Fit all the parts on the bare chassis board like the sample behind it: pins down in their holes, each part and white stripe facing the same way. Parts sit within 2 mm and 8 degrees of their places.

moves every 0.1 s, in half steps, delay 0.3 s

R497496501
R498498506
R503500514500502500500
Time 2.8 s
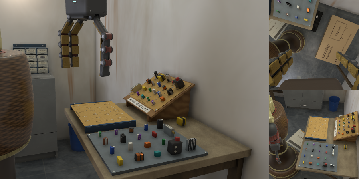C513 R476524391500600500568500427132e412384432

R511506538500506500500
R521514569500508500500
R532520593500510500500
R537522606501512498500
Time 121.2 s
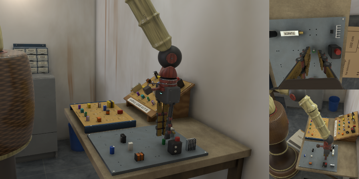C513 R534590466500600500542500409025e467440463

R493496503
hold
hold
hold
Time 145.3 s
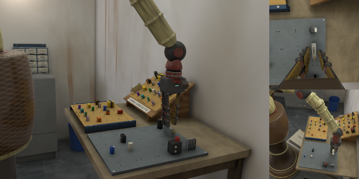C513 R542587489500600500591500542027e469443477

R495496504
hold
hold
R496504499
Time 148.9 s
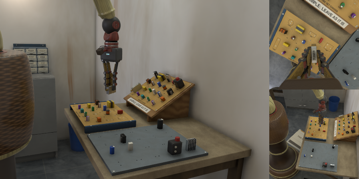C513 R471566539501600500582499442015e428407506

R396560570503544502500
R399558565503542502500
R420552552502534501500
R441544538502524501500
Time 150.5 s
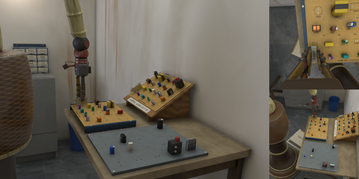C513 R436588565500600500542500409015e414422531

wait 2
R499498497
R499502497
R498504496
hold
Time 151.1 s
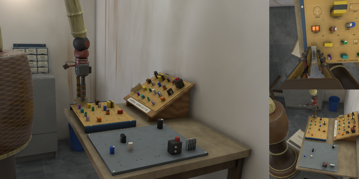C513 R436588564500600500542500409015e415422530

R499498497
R499498494
R502498494
R503498495
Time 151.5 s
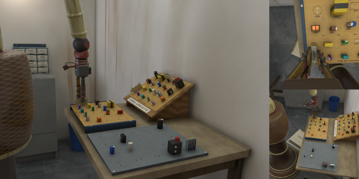C513 R436589564500600500542500409015e415423531

R502498497500502500500
R503498499
R500500500
R499504497
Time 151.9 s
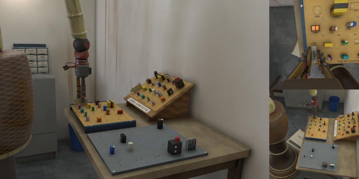C513 R437589564500600500541500409015e415423531

R499506497
R499504497
hold
hold
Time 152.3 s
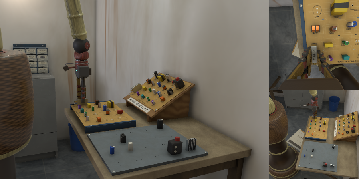C513 R437590564500600500541500409015e415424531

R499496497
hold
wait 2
R499498497500500500510
hold
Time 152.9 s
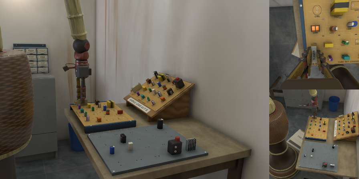C513 R437590564500600500541500409015e415424531

hold
hold
hold
hold
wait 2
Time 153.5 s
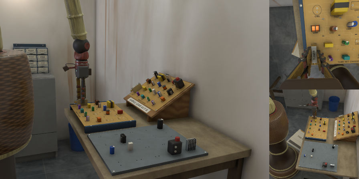C513 R436590564500600500541500409020e415424531

hold
R499492497
R499488497
R499476497
R501464496
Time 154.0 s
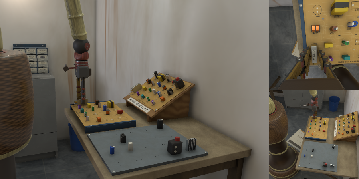C513 R436590564500600500541500409025e415424531

R505454489
R510454478500500500497
R528456454
R545460424500500500497
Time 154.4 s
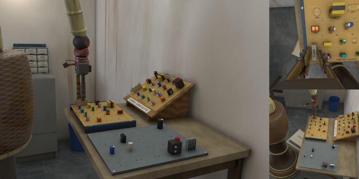C513 R437584563500600500541500409025e414419528

R558472402
R565484392
R565494387
R564496389
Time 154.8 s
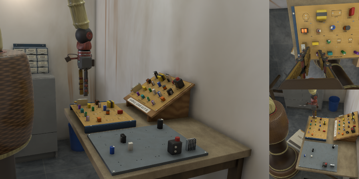C513 R445576549500600501541501409022e418411517

R562498388
R564498389
R565498387
R565498387
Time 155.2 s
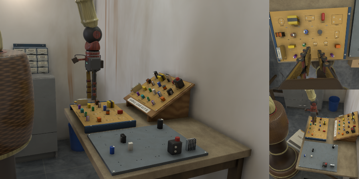C513 R459575526499600501541501409022e428409502

R565498387
R566500390
R566506390
R564514389
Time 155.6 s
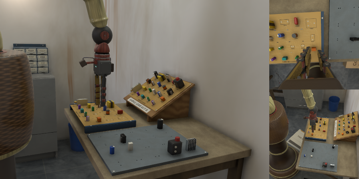C513 R473575502499600501541501409022e437409487

R564524389
R564530389497498498500
R563534391
R560534396
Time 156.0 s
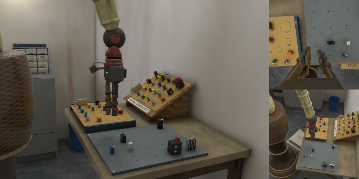C513 R487578478499600501541502409022e446414471

R549530412
R536526435
R519516464
R506508487
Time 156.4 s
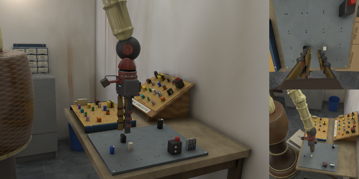C513 R500586456500600501542501409022e454423457

hold
hold
hold
hold
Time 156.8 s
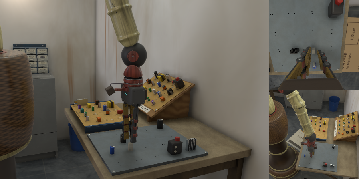C513 R503589451500600500542500409022e456426454

hold
hold
R496496502
R493496503
hold
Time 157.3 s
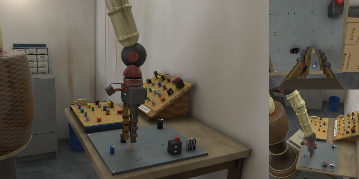C513 R503589451500600500542500409022e456426454

hold
hold
R500506500
R499518502
R497526501
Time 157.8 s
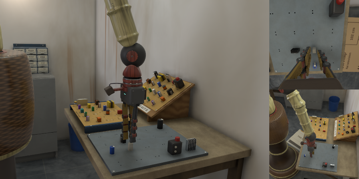C513 R503589452500600500542500409022e456426455

R497526501500500500478
R498518499
R496510499
R498502499
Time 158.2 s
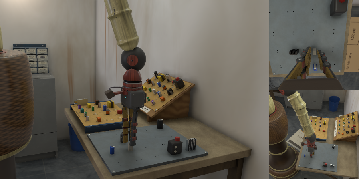C513 R503593452500600500542500409022e458431454

R497500501
hold
R497500501
R497502501
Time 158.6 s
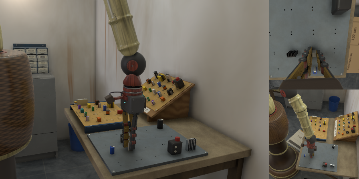C513 R503596452500600500542500409012e459432454

hold
hold
R497496501
R496486502
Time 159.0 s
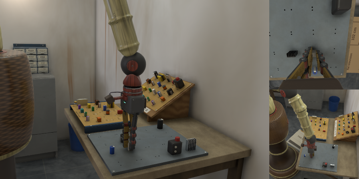C513 R503596452500600500542500409011e459432454

R493464510500496500500
R486446522500488500500
R470440549500472500500
R452444579500456500500
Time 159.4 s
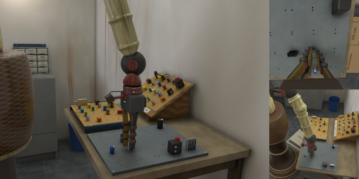C513 R503593453500600500543500410011e458430455

R443458601500444500500
R438474612501438503500
R436488614501434503500
R438496612502434501500
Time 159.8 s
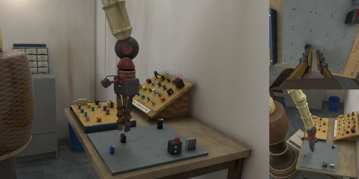C513 R494582468501600499568499426011e450418466

R435498613502436501500
R435498613502436501500
R435502613502436501500
R434506614503434502500
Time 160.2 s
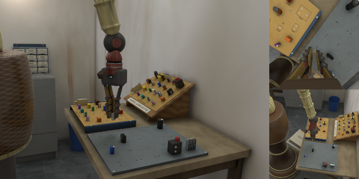C513 R481581493500600499594499466011e444415482

R435516613503436502500
R438524608502438501500
R449528588502450501500
R464526565503464499500
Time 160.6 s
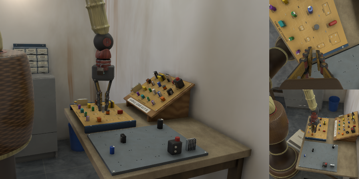C513 R468583517500600499599500514011e437416500

R479518532503480502500
R493508510502492501500
R501502498502498501500
hold
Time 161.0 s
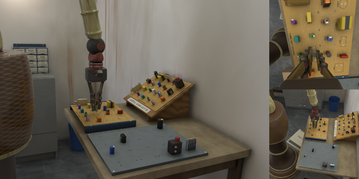C513 R459589532500600499591500541011e433421511

R499498497
hold
hold
hold
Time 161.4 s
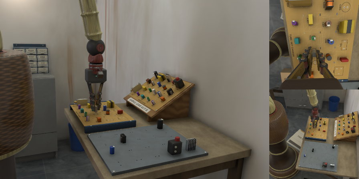C513 R460589532500600500591500542011e433421511

R499498497
R501498496
hold
hold
hold
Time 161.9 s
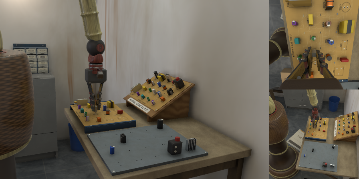C513 R459589532500600500591500542011e433421511

R499498497
R498502499
R498504499
R497502501
R498500499
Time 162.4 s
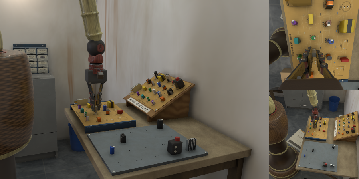C513 R460590532500600500591500542011e434422511

R498498496
R499498494
R502498494
R502498497
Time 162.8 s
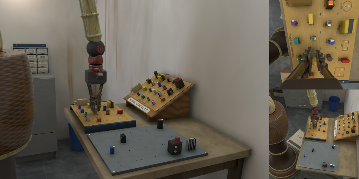C513 R459591532500600500591500542011e434422511

R503498499
R500500500
R498504499
R499506497
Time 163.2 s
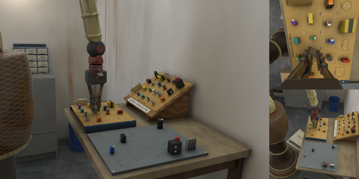C513 R460591532500600500591500542011e434423511

R499502497
hold
hold
R499500497500500500510
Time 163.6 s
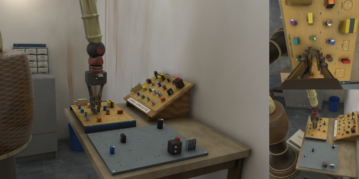C513 R460592532500600500591500542011e434424512

hold
hold
hold
hold
R498496499
